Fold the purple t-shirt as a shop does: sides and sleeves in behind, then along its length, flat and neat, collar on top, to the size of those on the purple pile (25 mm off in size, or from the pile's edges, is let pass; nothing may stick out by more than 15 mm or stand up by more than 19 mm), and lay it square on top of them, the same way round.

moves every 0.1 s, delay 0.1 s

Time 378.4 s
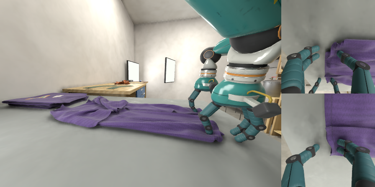C510 R570537354498600501403498525044t500469645i512530646m488530646e615451299 L556537309508597523404501529044t500531645i512470647m488470647e487455268 E472510

R499502500t500502500i500499500m500499500 L498501501t500498500i500502500m500501500
R499501500t500509498i500493499m500493499 L498501501t500493499i500507499m500506499
R499501500t500496502i500501502m500501502 L498500501t500504502i500498501m500498501
R498501500t500503500i500498500m500499501 L498500501t500501502i500501501m500502501
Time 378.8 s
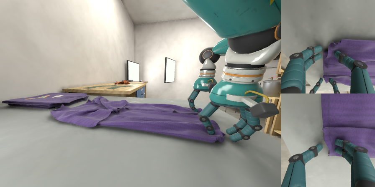C510 R569537354498600501403498525029t500478644i512523645m488523645e615451300 L555537310509597523404502529029t500523644i512477646m488476646e486454268 E472510

R498501500t500497502i500500501m500500502 L498500501t500499500i500502500m500502500
R498502500t500504500i500498500m500498501 Lt500498501i500502501m500502501
R498501501t500512496i500491498m500492498 L498501501t500496499i500503499m500503499
R498501500t500501500i500500501m500501501 L498501501t500490497i500507498m500507498
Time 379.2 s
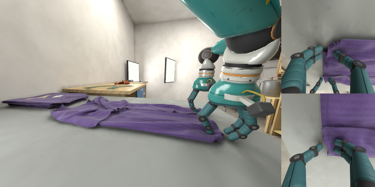C510 R569537354498600501403498525028t500477645i512522646m488521646e615451301 L554537310509597523404502529027t500522645i512478646m488478646e485454268 E472510

R498502500t500505499i500496500m500496500 L498500501t500499500i500502500m500502500
R498501500t500497503i500501502m500501502 L498500500t500491497i500508498m500507498
R498501501t500504499i500497499m500498500 L498500500t500482492i500516495m500515495
R498501501t500513495i500490497m500491497 L498500501t500473485i500523490m500523490
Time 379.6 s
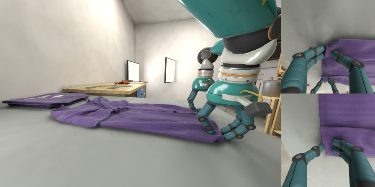C510 R568537354498600500403498525018t500483644i512517646m488517645e614452301 L553537310509597523404502529014t500515643i512485645m488483645e484454269 E472510

R497502500t500501500i500500501m500501501 L498500501t500479489i500518492m500519493
R498501500t500507498i500495499m500495499 L498500501t500485493i500513495m500514495
R498500501t500514494i500487496m500488496 L498500501t500487494i500512495m500513495
R498501501t500525486i500480491m500481492 L498500501t500483491i500515494m500516493
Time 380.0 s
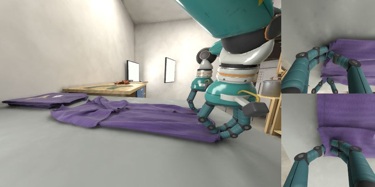C510 R567537354498600500403498525007t500489643i512513645m488513644e614452302 L552537310509597523404502529000t500506640i512492643m488490644e483453269 E472510

R497501501t500522487i500480491m500481492 L497500501t500480488i500518491m500519491
R497500501t500521487i500481491m500482492 L497500501i500519491
R497500501t500521487m500482492 Lt500479488m500520491
Rt500522486m500482491 L499501500t500479487i500519491m500520490
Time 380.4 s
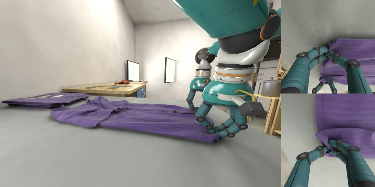C510 R565537355498600500403498525000t500495641i512508644m488508643e613453303 L551537311509597523404502529000t500506640i512492643m488490644e482453269 E472510

Ri500481490m500482491
Lt500478487m500521490
Li500520490
hold
Lt500478486m500522489
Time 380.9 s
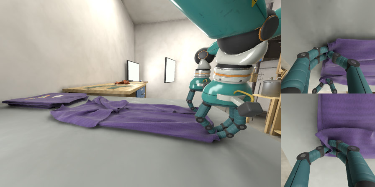C510 R565537355498600500403498525000t500495641i512508644m488507643e613453303 L551537311509597523404502529000t500506641i512492644m488490645e482453269 E472510

Lt500477486
Li500519490m500519490
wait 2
R500499500 L500497500m500519490
R500496500 L500495500
R500493500 L500492500
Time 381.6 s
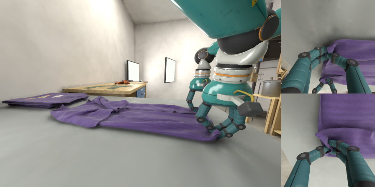C510 R565537355498600500403498525000t500495641i512508644m488507643e613453302 L551536311509597523404502529000t500503640i512495643m488494644e482452269 E472510

R501491500 L500490500500500499500
R502491500500500499500 L502490500499500498500
R503492500500500498500 L504492500499501496500t500480487
R506493499 L506494499499501496500
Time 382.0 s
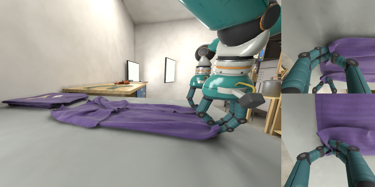C510 R566533355499600500403499525000t500495641i512508644m488507643e614452302 L551532310511597522404504529000t500502640i512495643m488494644e480450270 E472510

R508493498499500498500 L508494498499501496500
R508495498 L508496498499500497500
R505497499 L505498499499500498500
R503499500
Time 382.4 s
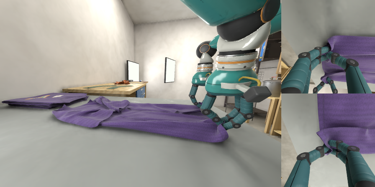C510 R568531354501600499403501525000t500495641i512508644m488507643e614451300 L554530310516597521405509530000t500502640i512495643m488494644e480450270 E472510

L501500500
hold
hold
R501500500 L501499500500500499500
R502499499500500499500 L503498499
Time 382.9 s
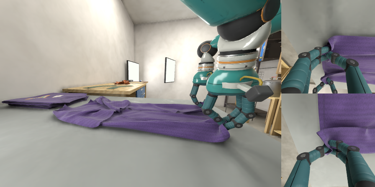C510 R569530354501600499403501525000t500495641i512508644m488507643e615450300 L555530310516597520405510530000t500502640i512495643m488494644e480451270 E472510

R505497499 L505497499499500499500
R507496498500500499500 L507497498499500498500
R508496498 L508496498499501497500
R508495498499500499500 L508495498
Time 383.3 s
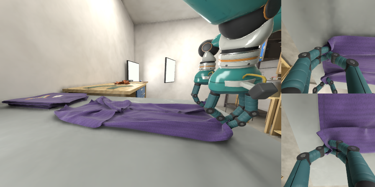C510 R571529353502600499403502525000t500495641i512508644m488507643e615450299 L557529309518596519405512530000t500502640i512495643m488494644e481451270 E472510

R509495498499500498500 L509495498500500498500
R509495498 L510495497500500497500
R509495498500500498500 L509495498499500497500
R509495498 L508496498499500497500
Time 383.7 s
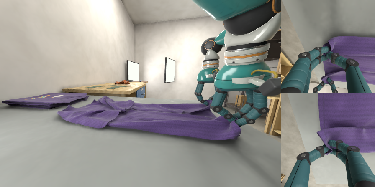C510 R575527352504600498403505525000t500495641i512508644m488507643e616448296 L561527308523596519406516531000t500502640i512495643m488494644e482451269 E472510

R509496498 L508496498499501497500
R508496498499500499500 L508496498
R505497499 L506497499500500499500
R503498500500500499500 L503498500500500499500
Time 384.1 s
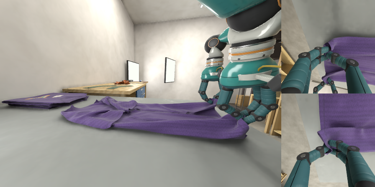C510 R579525352506600498403507525000t500495641i512508644m488507643e617447295 L565525307526595517407520531000t500502640i512495643m488494644e483452269 E472510

L501499500
hold
hold
hold
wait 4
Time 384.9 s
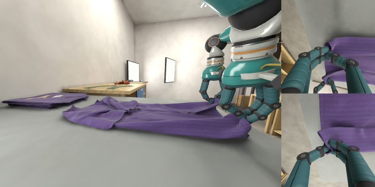C510 R579525352507600498404507525000t500495641i512508644m488507643e617447294 L565525307527595517407520531000t500502640i512495643m488494644e483452269 E472510

R501501500 L500501500
R501503500 L501503499
R502507500500500501500 L501507499
R502510500 L501510499
R502511501500500501500 L501511498501500500500
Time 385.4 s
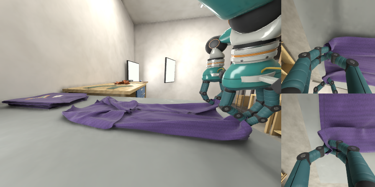C510 R580527352506600498403506525000t500495641i512508644m488507643e617447294 L565527307526595517407520531000t500502640i512495643m488494644e483452269 E472510

R502511501501500501500 L502510498
R502511501 L501510498
R502511500500500501500 L501511499
R502511501500500501500 L501511499501500501500
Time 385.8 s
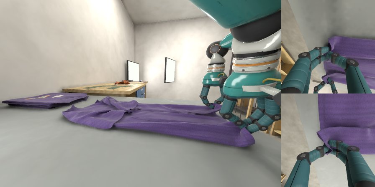C510 R581532352505600499403505525000t500495641i512508644m488507643e617448295 L566532306526595518407520531000t500502640i512495643m488494644e484455269 E472510

R503510501 L501510499
R502507501501500501500 L501507498
R501505500 L501504499
Rt500515492i500486494m500487495 L501502500t500487493i500512494m500513494
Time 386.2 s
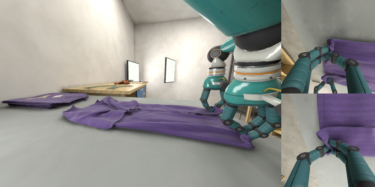C510 R581536353503600499403503525000t500495641i512508644m488507643e617448295 L566535306525595519407519531000t500502640i512495643m488494644e486456268 E472510

R501501500t500499500i500499500m500499500 L502501500t500502501i500499500m500501500
R502500499t500489504i500507503m500508503 L503501499t500514505i500489503m500491503
R503500499t500486504i500510502m500510503 L503500498t500515505i500489503m500490503
R503499499t500484504i500513502m500513503 L503499499t500519505i500486502m500486502
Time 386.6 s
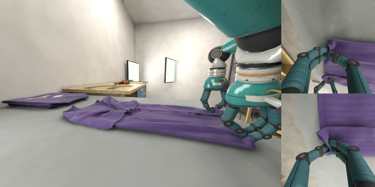C510 R582536352503600499403503525004t500490643i512511645m488510645e617448295 L567535306525595519407519531002t500509643i512490645m488490645e486457268 E472510

R503499499t500493502i500506501m500507501 L503499499t500508502i500494501m500494501
R503500499t500495500i500505500m500508500 L503499499t500506500i500494500m500494500
R503500499t500497500i500503500m500505500 L503499499
R503499499t500496500i500505500m500506500 Lt500504500i500495500m500495500
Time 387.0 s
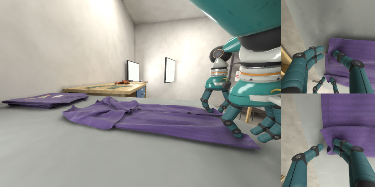C510 R583536352503600499403503525026t500478646i512521646m488522646e617447294 L568535305525595519407519531025t500522646i512480647m488480647e488457267 E472510

R503499499t500496500m500505500 L502499499t500503500
R503500499t500495500i500505500m500505500 L503499499t500505500i500495500m500495500
R503500500m500503500 L503499499
R502500500t500495500i500505500m500504500 L503500499t500505500i500494500m500494500
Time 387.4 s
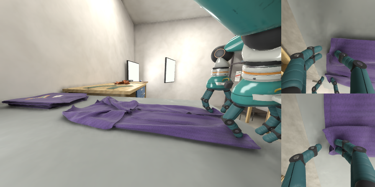C510 R585535351503600499403503525035t500473646i512525647m488526646e618447294 L569535305525595519407519531034t500526646i512475647m488475647e488457267 E472510

R502499499i500504500 L503500499i500496500m500496500
R503499499t500495500i500505500m500505500 L503499499t500505500i500494500m500494500
R503499499 L503498499i500497500m500497500
R501497500t500496500i500505500m500505500 L502497499t500505500i500495500m500495500
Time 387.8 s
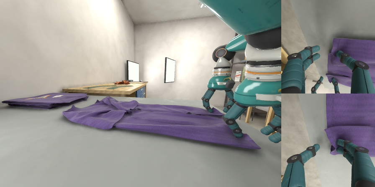C510 R586535351503600499403503525045t500468646i512530647m488530646e618446293 L571534304525595519407519531044t500531646i512470647m488470647e489458266 E472510

R500493500m500503500 L501493500i500497500
R500486500 L500487501500499500500
R500481500i500501500 L499481501
R500479500 L499480500
